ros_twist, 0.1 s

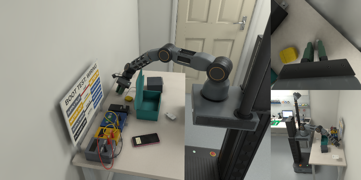R 684 -135 848, 38 50 -78, 79 -61 -1, 17. Base. Camera 306 1020 1682, 18 -81 -56, -98 -19 -4

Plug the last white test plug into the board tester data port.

twist: {linear: {x: -0.011, y: -0.009, z: 0.009}, angular: {x: 0.59, y: -0.46, z: 0.00}}
gripper: {position: 0.017}
cmd_vel: {linear: {x: 0.000, y: 0.000}, angular: {z: 0.00}}
